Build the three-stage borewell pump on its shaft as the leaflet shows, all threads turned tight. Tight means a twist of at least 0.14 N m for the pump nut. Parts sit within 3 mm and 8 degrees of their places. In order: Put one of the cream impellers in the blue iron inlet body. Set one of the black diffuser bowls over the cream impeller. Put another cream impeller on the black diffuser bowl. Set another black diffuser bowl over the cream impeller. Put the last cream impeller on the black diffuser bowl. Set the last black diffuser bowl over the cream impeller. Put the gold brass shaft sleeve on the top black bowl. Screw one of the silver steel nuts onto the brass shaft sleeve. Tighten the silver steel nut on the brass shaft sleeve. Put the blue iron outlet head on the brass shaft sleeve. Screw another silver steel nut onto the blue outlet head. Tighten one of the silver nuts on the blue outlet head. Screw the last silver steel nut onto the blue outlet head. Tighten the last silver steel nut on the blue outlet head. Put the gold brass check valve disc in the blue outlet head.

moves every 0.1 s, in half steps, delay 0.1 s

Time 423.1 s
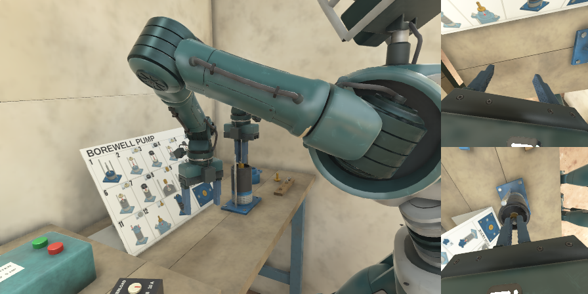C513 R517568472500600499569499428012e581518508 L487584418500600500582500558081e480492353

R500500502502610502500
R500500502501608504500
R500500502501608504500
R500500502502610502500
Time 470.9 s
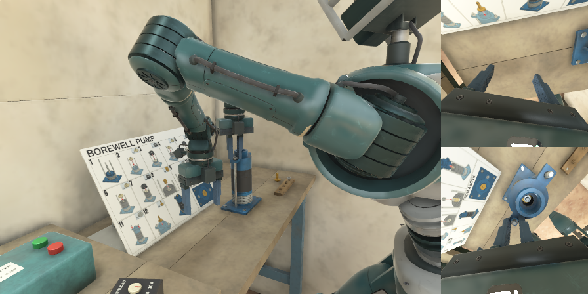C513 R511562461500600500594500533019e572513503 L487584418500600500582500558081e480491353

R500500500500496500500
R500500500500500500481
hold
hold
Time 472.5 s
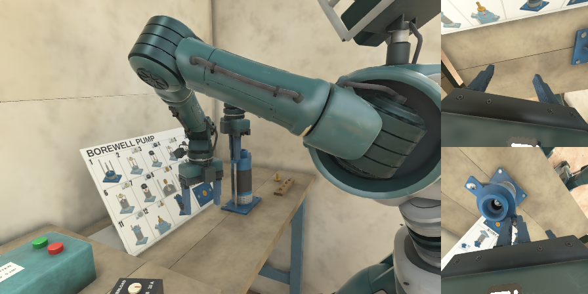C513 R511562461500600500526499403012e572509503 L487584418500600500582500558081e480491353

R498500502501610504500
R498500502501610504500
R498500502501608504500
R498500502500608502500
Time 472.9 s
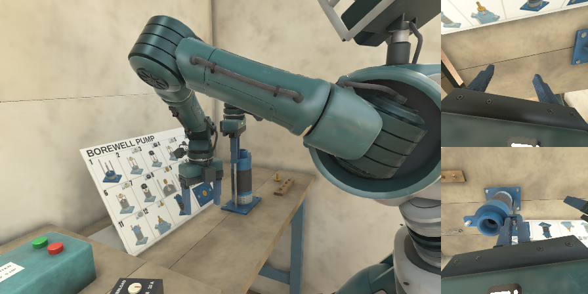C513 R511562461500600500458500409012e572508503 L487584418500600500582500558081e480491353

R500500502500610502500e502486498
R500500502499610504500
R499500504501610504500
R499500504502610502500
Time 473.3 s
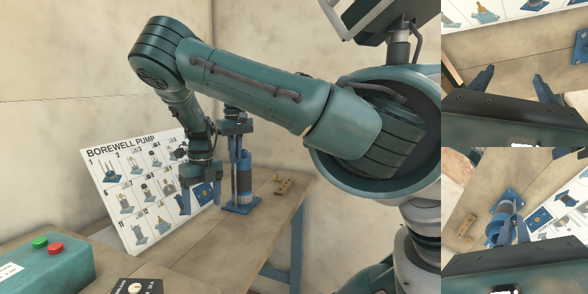C513 R511562461500600499403500476012e573506502 L487584418500600500582500558081e480491353

R499500504500610502500
R499500504500604502500
R499500504502566502500
R499500504502526500500
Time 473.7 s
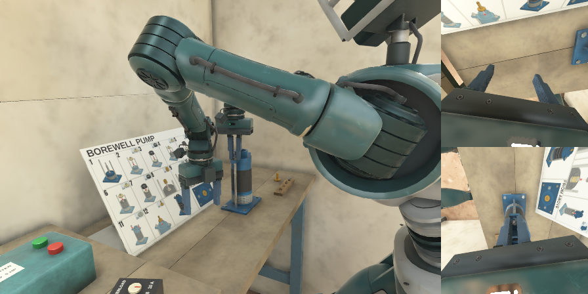C513 R511562461500600499409500541012e573504502 L487584418500600500582500558081e480491353

hold
hold
R501500504502500500510
R501500504502500500507
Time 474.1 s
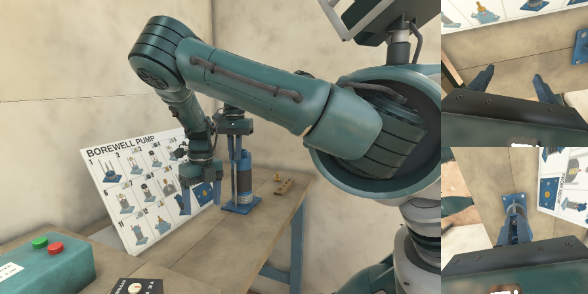C513 R511562461500600500410500544016e573504502 L487584418500600500582500558081e480491353

hold
hold
R500484498500494500500
R502458500500486500500
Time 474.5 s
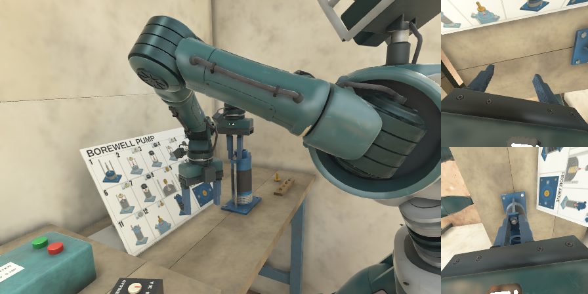C513 R511562462500600500410500543019e573504502 L487584418500600500582500558081e480491353

R516442514500470500500
R535446536500450498500
R553466556500436498503
R563492569500432498500e580508537
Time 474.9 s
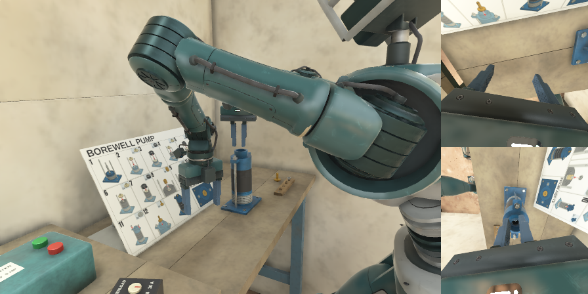C513 R516551466500600500401500517019e577501504 L487584418500600500582500558081e480491353

R565514569500430498500
R565528569500430498500
R564534567501430496500
R562538566501430496500
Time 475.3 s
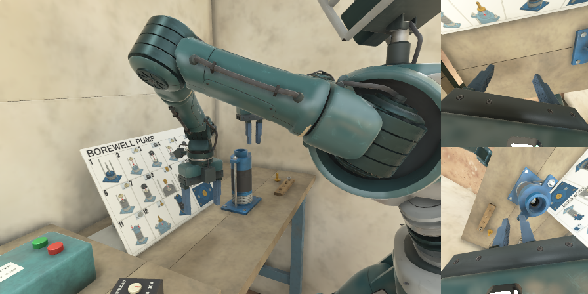C513 R530554480499600500405499468022e595505511 L487584418500600500582500558081e480491353

R560542566500430498500
R560546564500430498500
R560548562500428498500
R558550561500428498500
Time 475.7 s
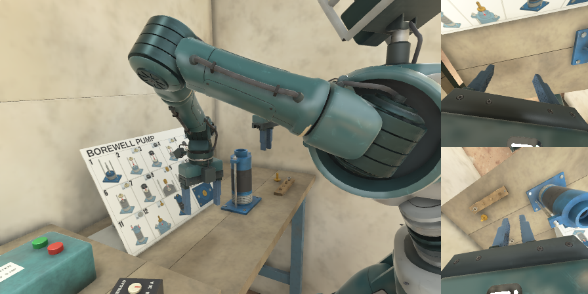C513 R543563494500600500433500425022e612512514 L487584418500600500582500558081e480491353

R557550561500430498500
R557552561500430498500
R555556559500430498500
R555558557500430498500
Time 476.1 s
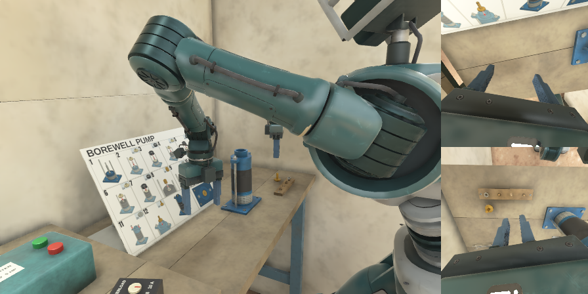C513 R557576507500600500484500401022e631519512 L487584418500600500582500558081e480491353

R553560556498428498500
R550564556498428498500
R543566548500432500500
R535566536500440500500
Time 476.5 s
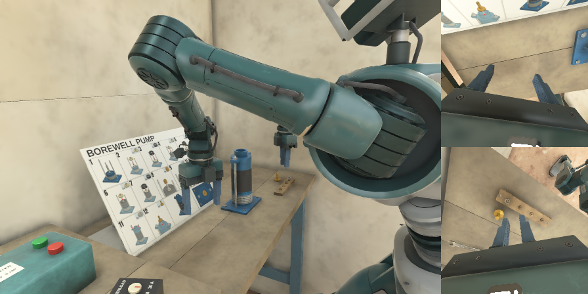C513 R567587517500600499529499404022e639521509 L487584418500600500582500558081e480491353

R524550523500456500500
R510524510500478500500
hold
hold
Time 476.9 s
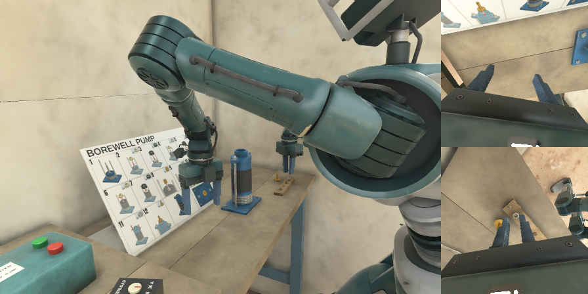C513 R571595521500600499552500415022e642522508 L487584418500600500582500558081e480491353

R500504498502476500500
R500506498500450498500
R500508498500438498500
R500508498500436500500
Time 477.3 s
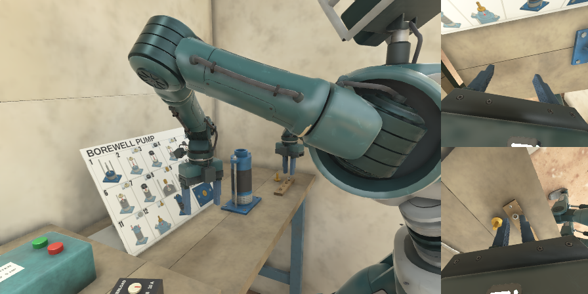C513 R571597521500600500574500433022e641522508 L487584418500600500582500558081e480491354

R500508498500436500500
R500508498500436500500
R500508498500438498500
R502510498500440498500
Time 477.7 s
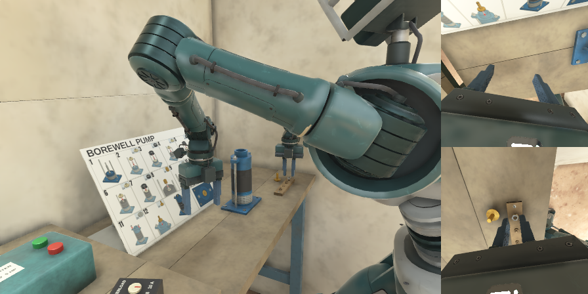C513 R572598521500600500596500473022e642523508 L487584418500600500582500558081e480491354

R500516500500452500500
R500522500500468500500
R500516500500484500500
hold
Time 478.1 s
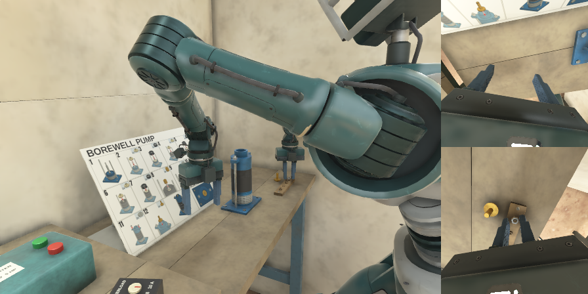C513 R572602521500600500600500498022e641523508 L487584418500600500582500558081e480491354

hold
R500500500500502500478
hold
hold
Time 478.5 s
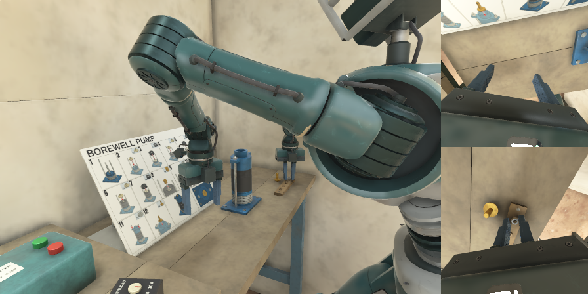C513 R572602521500600501600500498012e641523508 L487584418500600500582500558081e480491354

hold
R500496500500498500500
R497472497500490500500
R490446492500480500500
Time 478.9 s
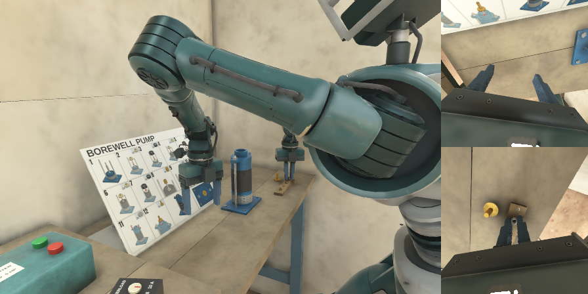C513 R572601521500600500600500500012e641523508 L487584418500600500582500558081e480491354

R474428476500462498500
R457422462500446498500
R443422453500438498500
R439428448500436498500
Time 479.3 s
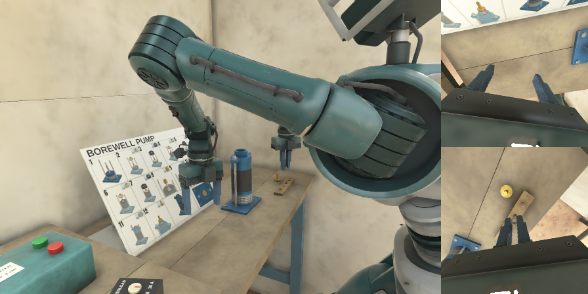C513 R563584514500600501593500536012e636522510 L487584418500600500582500558081e480491354

R438432446500436498500
R436434445498436498500
R432436445498438500500e422480512
R430440442500438500500e416478509
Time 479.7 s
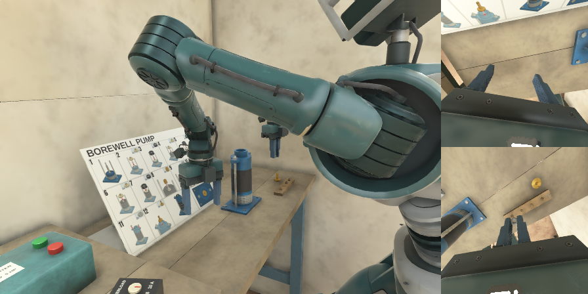C513 R551572504500600500571499570012e626520513 L487584418500600500582500558081e480491354

R431444440500438500500e414476502
R429448440500436498500
R427450440500436498500
R427456438500438500500
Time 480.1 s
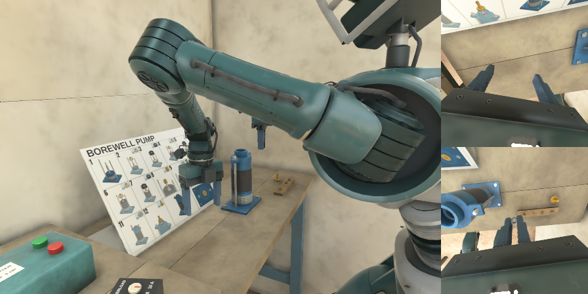C513 R533559491500600500526499596012e603514513 L487584418500600500582500558081e481492353

R437482448500446500500
R451504461500458500500
R474512478500476500500
R491506492
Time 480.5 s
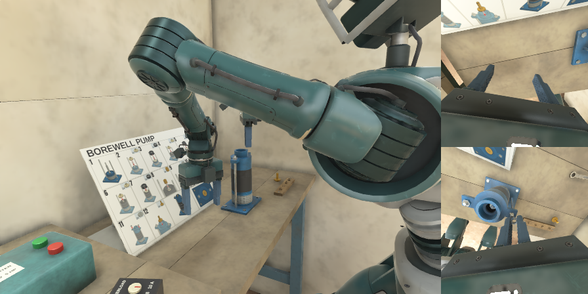C513 R523557482500600501496499600012e590513511 L487584418500600500582500558081e481492353

hold
hold
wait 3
R502500502
hold
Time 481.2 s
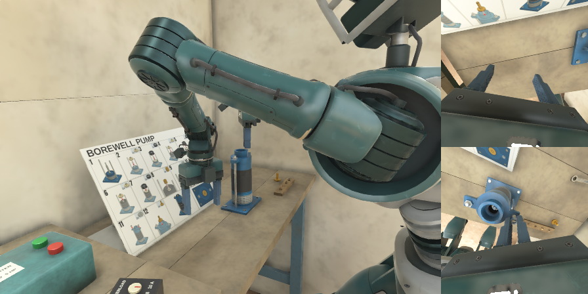C513 R523557482500600501496499600012e590513511 L487584418500600500582500558081e481492353

hold
hold
R500504498
R500510498
R500514498498500500500
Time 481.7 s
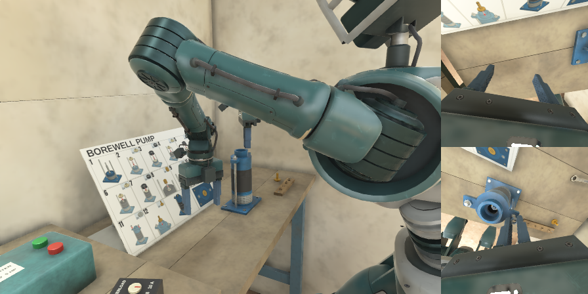C513 R523558482500600501496499600012e590514511 L487584418500600500582500558081e481492353

R500514500
R500514500
R500512500
R500508500
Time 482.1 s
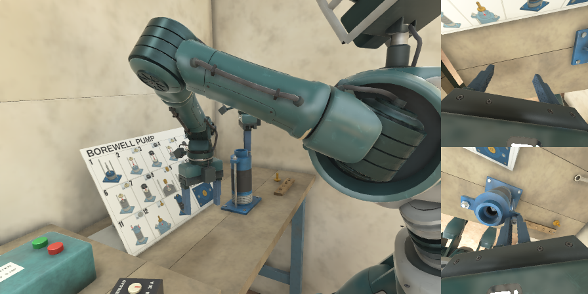C513 R523561482500600500496500600012e590515511 L487584418500600500582500558081e481492353

hold
hold
R500504500500542500500
R500504500500586502500
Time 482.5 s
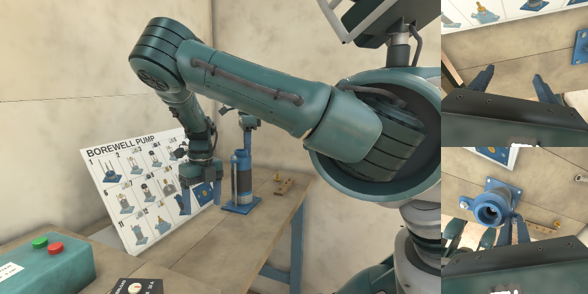C513 R523561482500600500498500600012e590515511 L487584418500600500582500558081e481492353

R500504500502606502500
R500504500502608502500
R500504502500608502500e504494501
R500504502500608502500
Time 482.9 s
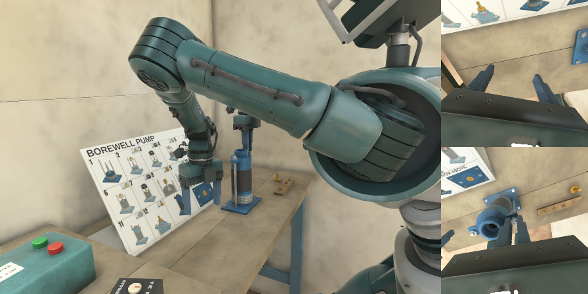C513 R523561482500600500574500568012e590515511 L487584418500600500582500558081e481492353

R500504502502610502500
R500504502502610502500
R502504502501608504500e506494501
R502504502501608504500
